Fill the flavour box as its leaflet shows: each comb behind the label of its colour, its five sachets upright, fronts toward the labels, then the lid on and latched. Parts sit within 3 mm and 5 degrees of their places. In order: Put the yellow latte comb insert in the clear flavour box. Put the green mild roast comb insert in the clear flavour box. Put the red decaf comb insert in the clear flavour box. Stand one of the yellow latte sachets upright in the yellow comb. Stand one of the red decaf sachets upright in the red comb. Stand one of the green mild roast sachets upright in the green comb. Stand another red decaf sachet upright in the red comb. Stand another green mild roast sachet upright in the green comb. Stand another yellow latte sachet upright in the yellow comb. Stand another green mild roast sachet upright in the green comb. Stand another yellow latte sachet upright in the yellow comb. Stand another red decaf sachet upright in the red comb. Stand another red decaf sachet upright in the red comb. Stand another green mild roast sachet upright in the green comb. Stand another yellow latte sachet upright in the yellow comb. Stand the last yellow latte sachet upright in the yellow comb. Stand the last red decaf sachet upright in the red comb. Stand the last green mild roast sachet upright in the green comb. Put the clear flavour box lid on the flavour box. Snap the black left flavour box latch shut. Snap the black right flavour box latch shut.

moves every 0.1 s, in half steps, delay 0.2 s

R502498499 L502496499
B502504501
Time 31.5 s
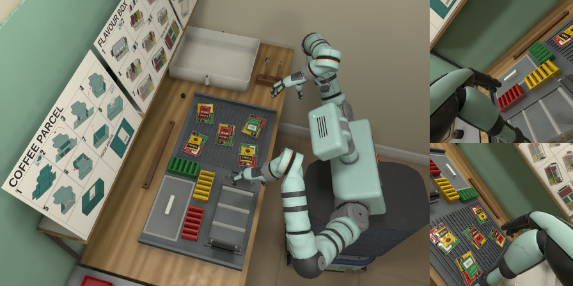C558 R575749457500600500400500508081t513490603i518589604m503590605e608743519 L540768379500600500600500493081t513510603i518411604m503410605e579757313

B506514504
R500496496 L500500496 B511527508
B515539512
B518548515
B520553516
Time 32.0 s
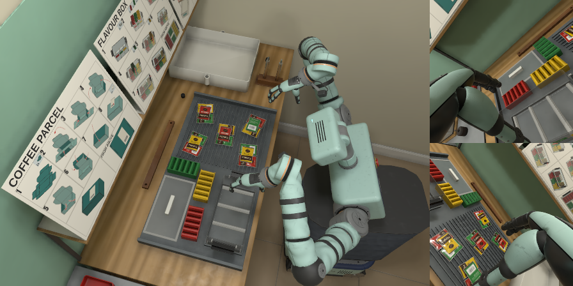C558 R569749446500600499400500505081t513490603i518589604m503590605e600743506 L536768367500600500600500495081t513510603i518411604m503410605e577758300

B521554516
B520550516
B517543514
B512532510
B507519506
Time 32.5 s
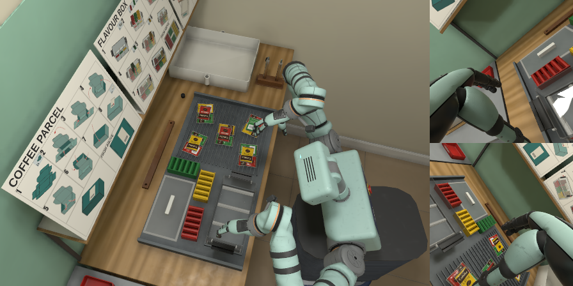C558 R556749414500600500400500500081t513490603i518589604m503590605e585743481 L527768333500600500600500500081t513510603i518411604m503410605e572757273

hold
hold
hold
hold
hold
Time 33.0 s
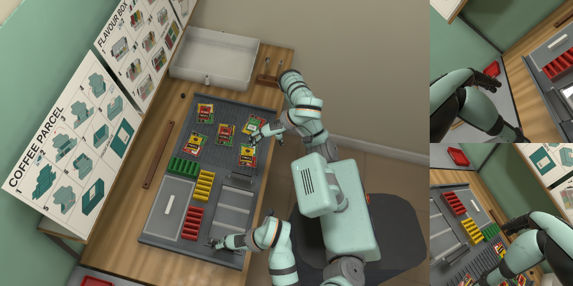C558 R553748407500600500400500498081t513490603i518589604m503590605e580743470 L525768326500600500600500502081t513510603i518411604m503410605e570757262

hold
hold
hold
hold
hold
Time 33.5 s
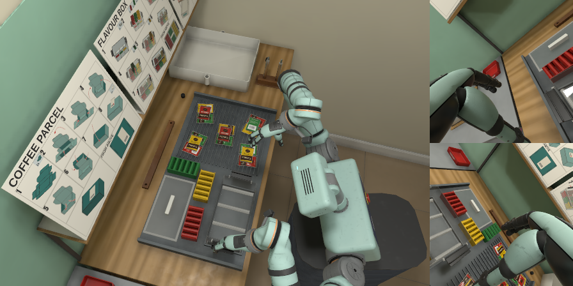C558 R553749406500600500400500498081t513490603i518589604m503590605e580743470 L525768325500600500600500502081t513510603i518411604m503410605e570757262

hold
R501498497499500498500
R500502496497500497500
R501508491493500494500e492506501
R499512485489502489500e494506500
R499516479488502485500e489508498
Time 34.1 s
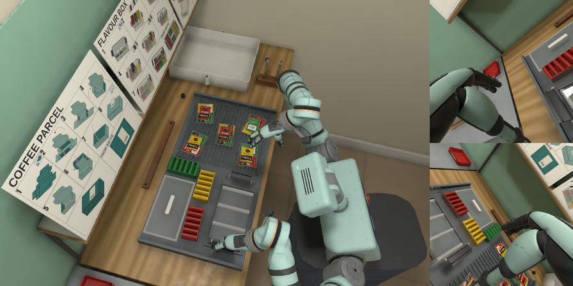C558 R553749405502600498400502498081t513490603i518589604m503590605e579743470 L525768325500600500600500502081t513510603i518411604m503410605e570757262

R499520475485502482500e487510499
R499522468478504476500e485512499
R503524463472508472500e483514500
R507526455468510465500e480514499
R510524447465512458500e480516499
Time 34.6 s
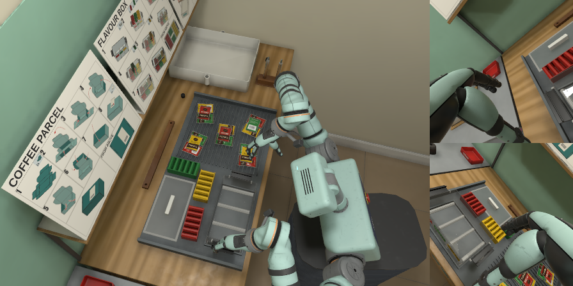C558 R553756396522595479403523500081t513490603i518589604m503590605e576745470 L525768325500600500600500502081t513510603i518411604m503410605e570758262

R512520442460518451500e478518500
R515512437456526440500e477522500
R516500434453532430500e479522501
R512488434451540420500e477526502
R501474435452548407500e477528502
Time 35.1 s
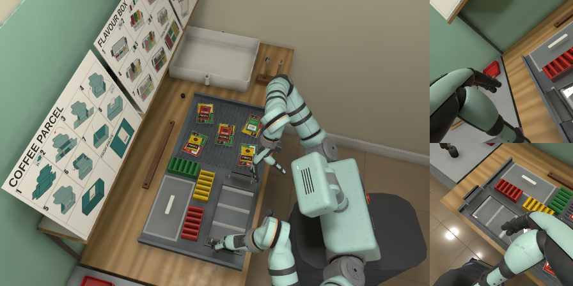C558 R556760380552565445422563501081t513490603i518589604m503590605e572748469 L525768325500600500600500502081t513510603i518411604m503410605e570757262

R486464439454552393500e477530502
R463456446458558381500e475532503
R436452454462562369500e475534503
R411458467466564357500e477534502
R386474481469564349500e477536502
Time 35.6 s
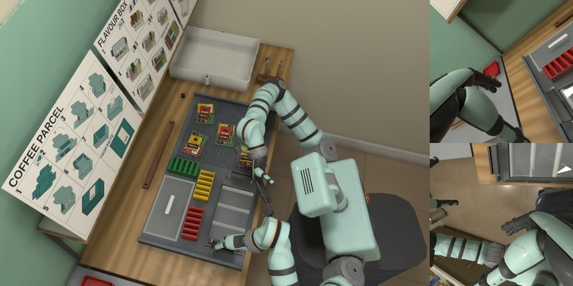C558 R551749362536483408507599484081t513490603i518589604m503590605e567755469 L525768325500600500600500502081t513510603i518411604m503410605e570757262

R373486492470562345500e482532504
R383492501469560347500
R408490506468556363500
R438490510469552377500
R461502515472548385500
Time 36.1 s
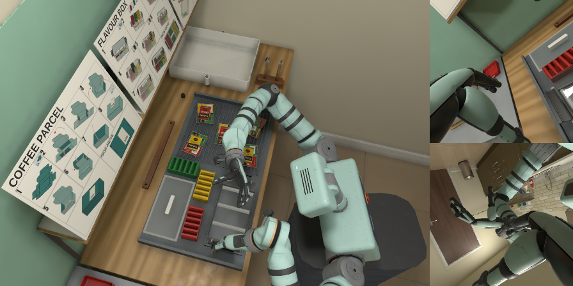C558 R517744359439476425575511435081t513490603i518589604m503590605e562761470 L525768325500600500600500502081t513510603i518411604m503410605e570758262

R473520519473548388500
R479536525476550391500e501494497
R483548530478552395500e505482492
R489552534477558400500
R496554540480562407500
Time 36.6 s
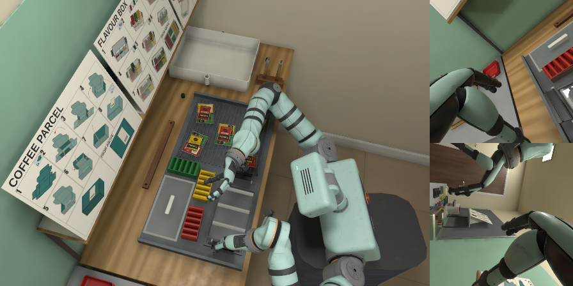C558 R505752365421545459507440421081t513490603i518589604m503590605e563760470 L525768325500600500600500502081t513510603i518411604m503410605e570757262

R506552545484564416500
R516546548487566426500e503474480
R522540547493564434500e502474478
R528532547497560446500e503476480
R534524545500558455500e504478482
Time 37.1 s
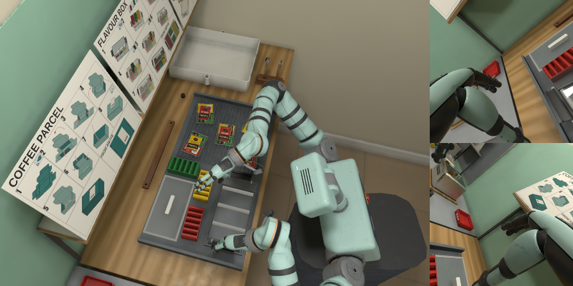C558 R508770379465592484417462459081t513490603i518589604m503590605e566751466 L525768325500600500600500502081t513510603i518411604m503410605e570757262

R535516542501554463500e504480482
R532508539504548471500e504482483
R530502536507540478500e503484486
R529500532508534482500e502488489
R525496527508528486500e502490489
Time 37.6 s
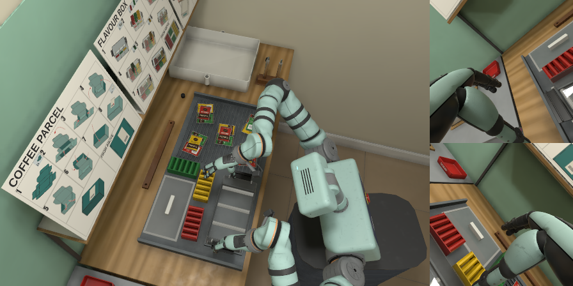C558 R516775390491599493400491501081t513490603i518589604m503590605e568747463 L525768325500600500600500502081t513510603i518411604m503410605e570757262

R518496521507522491500e500492489
R515494516506516493500e499494492
R511494511503512497500e498496494
R507496506502506499500e496500495
R505496502502502499500
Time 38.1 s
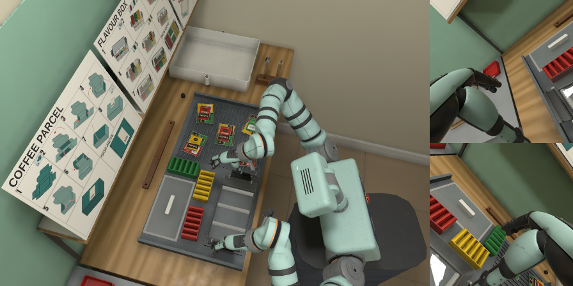C558 R521775396500600499403500523081t513490603i518589604m503590605e570744461 L525768325500600500600500502081t513510603i518411604m503410605e570757262

hold
hold
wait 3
R504494500
hold
hold
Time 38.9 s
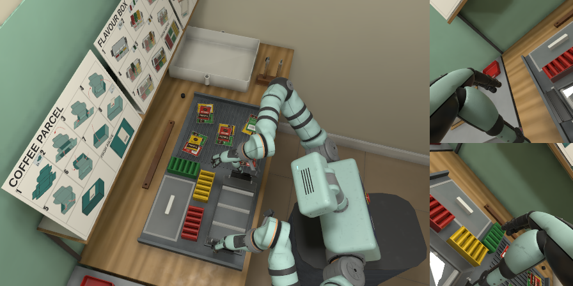C558 R522775396500600500403500524081t513490603i518589604m503590605e570743461 L525768325500600500600500502081t513510603i518411604m503410605e570757262

hold
R503492501 L504490500
R507476502501500502500e507480497 L507476502501500502500e513474500
R509460501e518456496 L509460501e525450499
R513444500499500503500e521442494 L513444500499500503500e528438500
R509442501499500503500e519442493 L511442500e523438504
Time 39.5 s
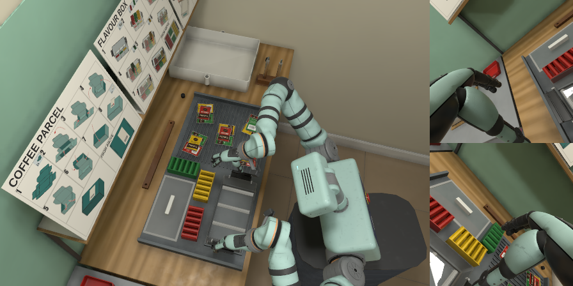C558 R522771396500600500403500524081t513490603i518589604m503590605e573738460 L525765325499600500600500502081t513510603i518411604m503410605e574751262

R503444501e516444492 L503444501e519440506
R498454501e510450492 L498454501e517448504
R498462501e508454493 L498462501e514452503
R500458500e511454494 L500458500e514452503
R503458501e508456493 L503458501e512454504
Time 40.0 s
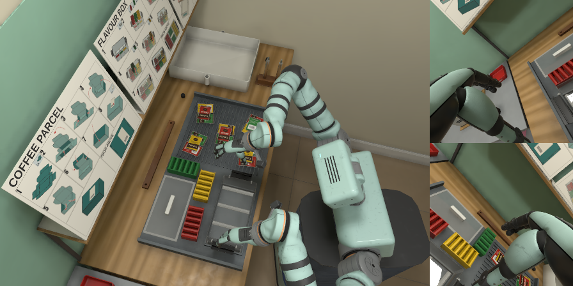C558 R524758396499600500403499524081t513490603i518589604m503590605e578725459 L527751325499600500600501502081t513510603i518411604m503410605e579737263

R503460501e508456493 L503460501e512456504
R500464500500500500500e505458492 L498464501e510458505
R498466501e504462492 L498466501e508458505
R496470501499500498500e502464493 L497470499500500500500e508460504
R496480501e500468494 L496480501e505466502
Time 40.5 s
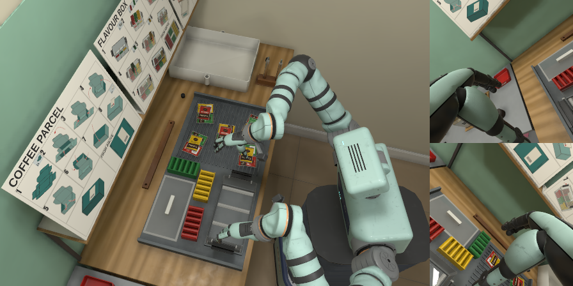C558 R523747396499600500403499524081t513490603i518589604m503590605e581712457 L526741325499600500600501502081t513510603i518411604m503410605e584724264

R498494501 L496492501502500499500
hold
L500500500
R500494500500500500500
hold
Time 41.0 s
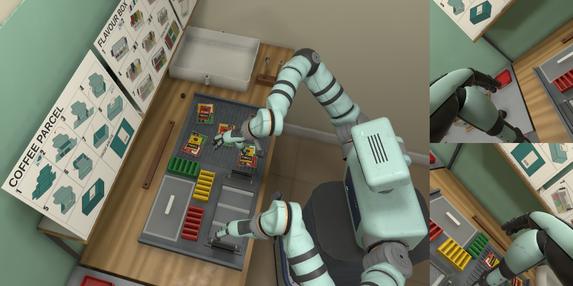C558 R522744396500600500403500524081t513490603i518589604m503590605e582705457 L525738325500600501600500502081t513510603i518411604m503410605e585717264

R504498500t500502501i500498501m500498500 L505498502498502501500
R489536506t500505501i500495501m500495500 L504534516498516501500
R469580509m500495500 L501574532500532500500
R459602511t500505501i500496501m500495500 L496594540500540500500
R457606512t500509501i500496501m500498500 L496598540500540500500
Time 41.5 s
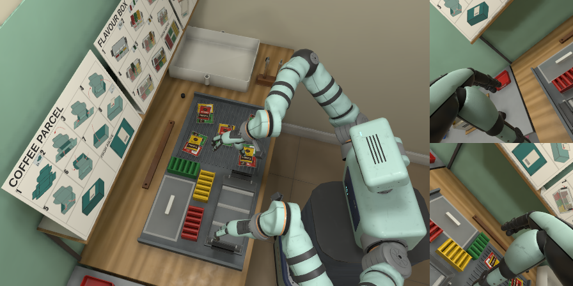C558 R521748397500600500403500524081t513491604i518587605m503588605e580707457 L525741326500600500600500497081t513510603i518411604m503410605e585719264

R462606512t500501500i500499500m500498500 L500598540500540500500
R464602511t500506501i500496500m500498500 L503596542500542500500
R464602511t500497499i500501499m500499500 L503596542503542501500
R464604511 L499594537503540501500
R467598510 L498560524500526500500
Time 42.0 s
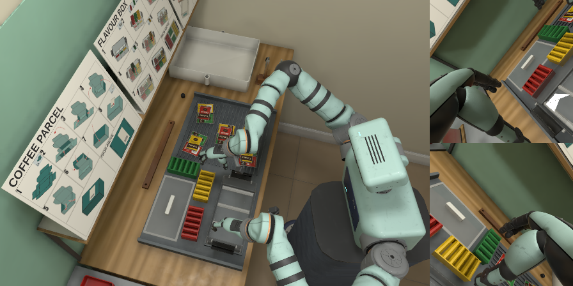C558 R508780400501600500403501524070t513499605i518581606m504583605e569725458 L524771338500600499590500456081t513510603i518411604m503410605e576739262

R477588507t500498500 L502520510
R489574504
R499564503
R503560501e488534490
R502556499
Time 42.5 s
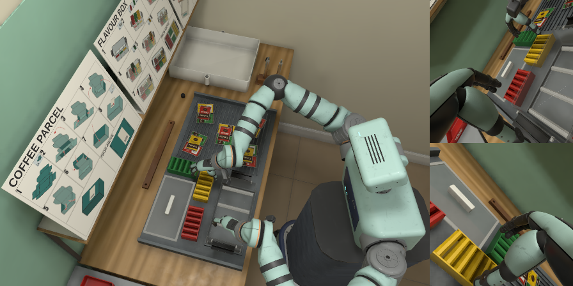C558 R501804402501600500403501524074t513496604i518583605m504583605e564736456 L523782343500600499582500443081t513510603i518411604m503410605e574744262

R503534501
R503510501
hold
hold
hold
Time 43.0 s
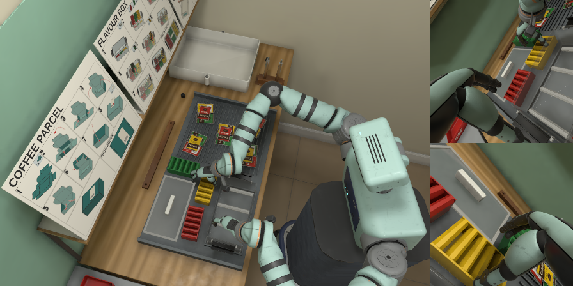C558 R501816402500600500403500524074t513496605i518583605m504583605e562742455 L523782342500600499582500443081t513510603i518411604m503410605e575744262

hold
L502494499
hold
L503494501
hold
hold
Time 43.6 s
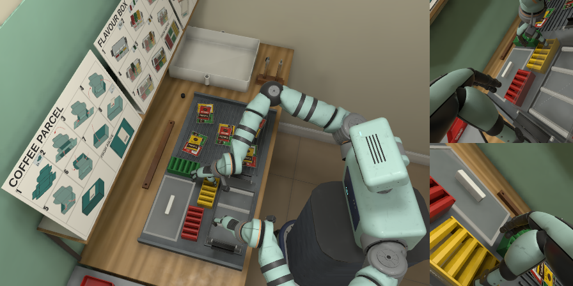C558 R501815402500600500403500524074t513496605i518583605m504583605e562742455 L524782342500600499582500443081t513510603i518411604m503410605e575744262

R500484489t500498500i500502500m500502500
R499476479t500494499i500506500m500507500
R500494477
R499514481t500496499i500504499
R500514489
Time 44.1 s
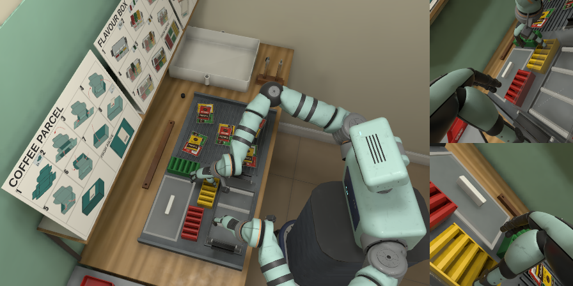C558 R501813399500600500403500524081t513492604i518587605m503586605e561741453 L524781343500600499582500443081t513510603i518411604m503410605e575744262

Ri500501500
hold
hold
R511508500499498503500
R516520498
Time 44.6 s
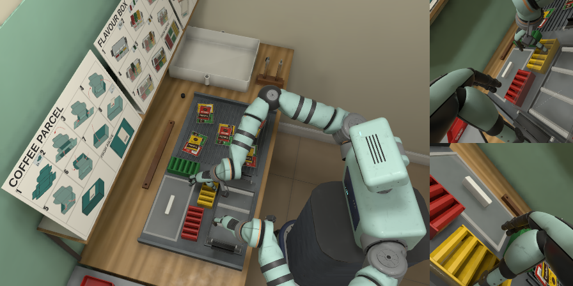C558 R500816397500600500403500524081t513490603i518590604m503589605e560743451 L524781343500600499582500443081t513510603i518411604m503410605e575744262

R511524500
R504524500
R503514501
R503502501
hold
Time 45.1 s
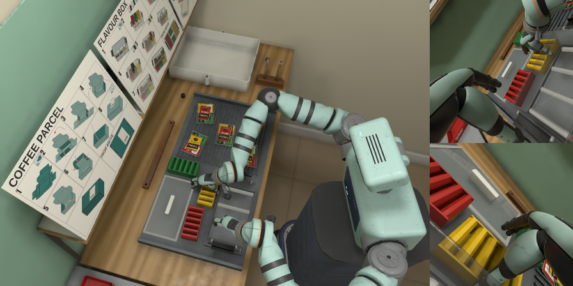C558 R502822397499600500403499523081t513489603i518589604m503589605e560746451 L524781342500600499582500443081t513510603i518411604m503410605e575744262

hold
Ri500497501m500497500
Ri500492501m500492500
Ri500489501m500488500
Ri500488500m500488500
Ri500489500m500488500
Rt500505501i500501500m500502500
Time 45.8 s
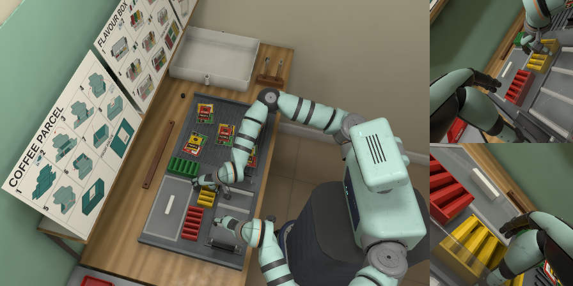C558 R502822397499600500403499523078t513489603i518580605m504580605e560747451 L524781342500600499582500443081t513510603i518411604m503410605e575744262

Rt500510503i500501501m500503500
Rt500514503i500499501m500503500
Rt500513503i500495501
Rt500513502i500492500m500495500
hold
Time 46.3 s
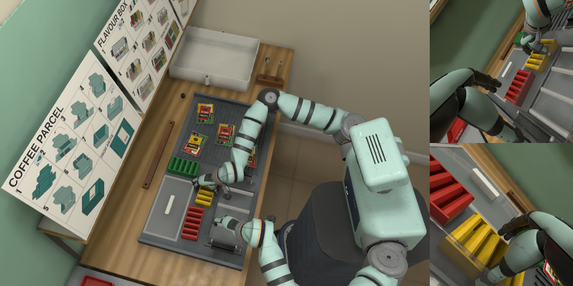C558 R502822397499600500403499523065t513498606i518575606m503578605e560747451 L524781342500600499582500443081t513510603i518411604m503410605e575744262

hold
R502490499t500506500i500494499m500497499
R502458499t500507500i499493500
R503422501m500497500
R504406500t501509500i499492500e513446506
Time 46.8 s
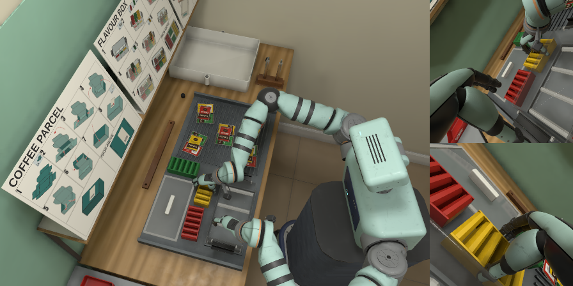C558 R502820397499600500403499523057t513503606i518572606m504573605e560746451 L524781342500600499582500443081t513510603i518411604m503410605e575744262

R504404500500498500500
R510410498500488500500
R518422496500476500500m500497500
R530450495500460500500i500492499
R538476494500448500500
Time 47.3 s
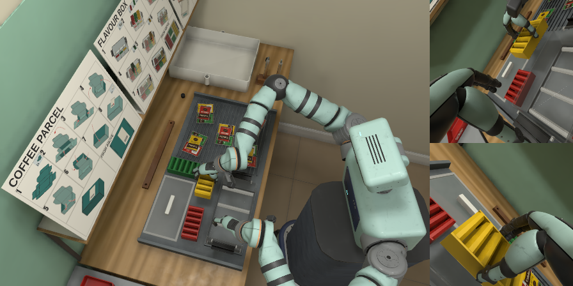C558 R504797396498600499401499517056t513503606i517572606m503572605e564733455 L524781342500600500582500443081t513510603i518411604m503410605e575744262

R540492493499444498500
R542498493499442498500t500511500
R541498491500442500500
R541498491500442500500
R542500493499442498500
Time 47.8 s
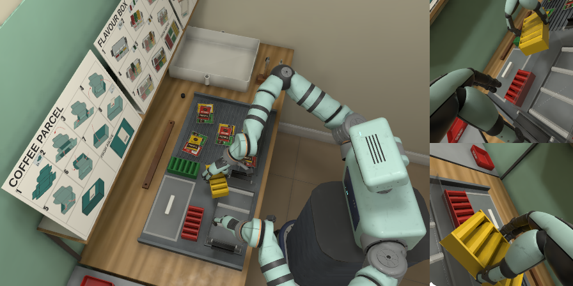C558 R514792394499600499405499468056t513503606i518571605m503571605e570733466 L524781343500600499582500443081t513510603i518411604m503410605e575744262

R542498493499442498500
R541498491499444498500e508514516
R541500491499444498500t501511500i500491500m500497500e504516511
R541498491499442498500e501520508
R541500491499444498500e498524505
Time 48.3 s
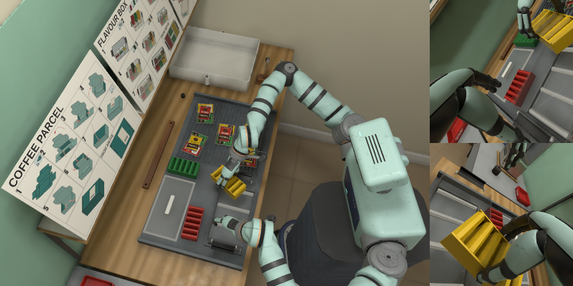C558 R525792392500600500436499423056t513503606i518571605m503572605e575737474 L524781343500600499582500443081t513510603i518411604m503410605e574744262

R536512493499452498500e494526500
R528520494497462499500
R516514496498478501500
R507506497500494500500
R504500499
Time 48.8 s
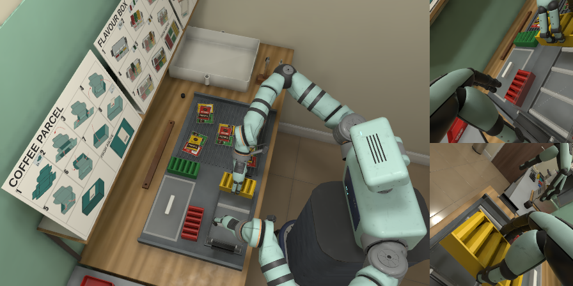C558 R533795390500600498475498403056t513503605i518571606m503571606e575743476 L524781343500600499582500443081t513510603i518411604m503410605e575744262

hold
hold
R503504497500496506500
R502514495502492512500
R502516495502494510500
R503514497
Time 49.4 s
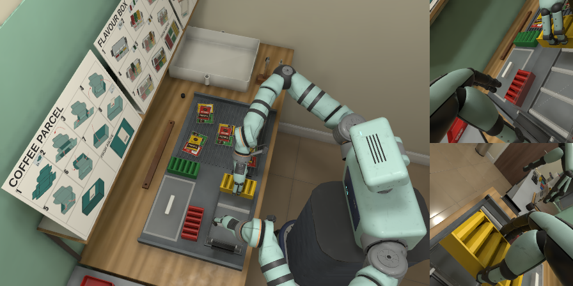C558 R533796390498600499476498403056t513503605i518571606m503571606e575744476 L524781343500600499582500443081t513510603i518411604m503410605e575744262

R504508500
R503502501
hold
hold
R502532499
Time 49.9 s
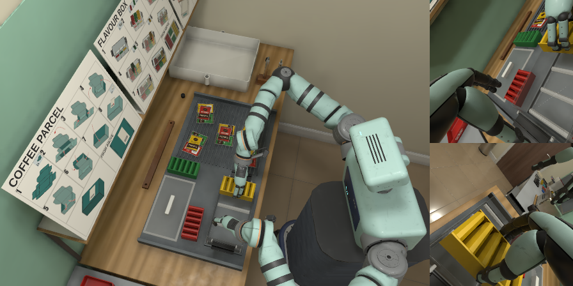C558 R533800389494600499479498402056t513503605i518571606m503571606e574746476 L524781343500600499582500443081t513510603i518411604m503410605e575744262

R502568499
R503580501
R503576501
R504556499t501512500m500497499
R504532499e493516494
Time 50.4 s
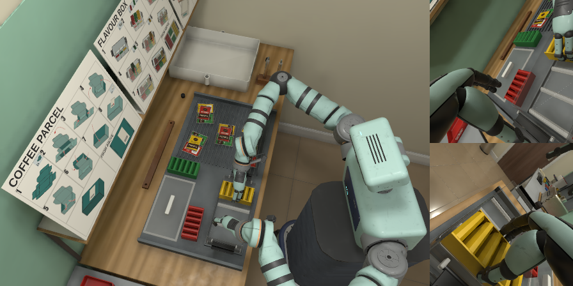C558 R533814389494600499479498402056t513503605i518571606m503571606e572755475 L524781343500600499582500443081t513510603i518411604m503410605e575744262

R504512500 L504496499
hold
R502496499
hold
hold
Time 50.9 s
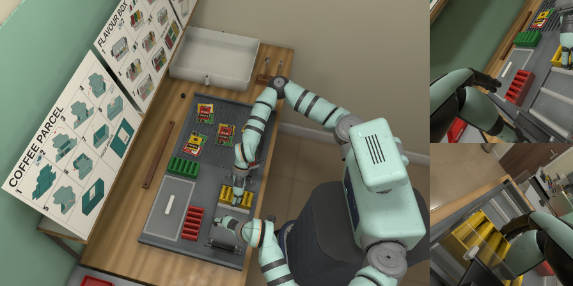C558 R534821389494600499479498402056t513503605i518571606m503571605e572757475 L524781342500600499582500443081t513510603i518411604m503410605e575744262

hold
R502498499t501506501i500496500m500498500
Rt500501500i500500501m500499500
Rt500499500i500501500m500501500
Rt500499500i500501500m500502500
R502490499
R502474499
R502454499
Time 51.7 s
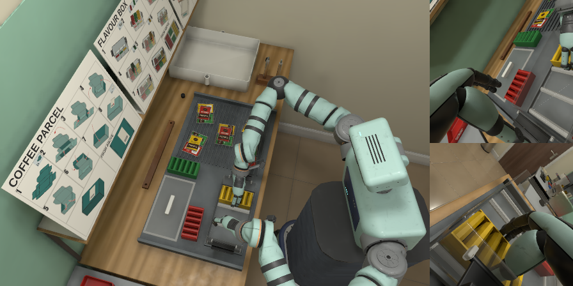C558 R533821389494600499479498402059t513500605i518573606m503573605e572756474 L524781342500600499582500443081t513510603i518411604m503410605e575744262

R503434501
R503424501i500504500m500505500
R502420499t500500499
R502438499t500501499i500504499
R504468499
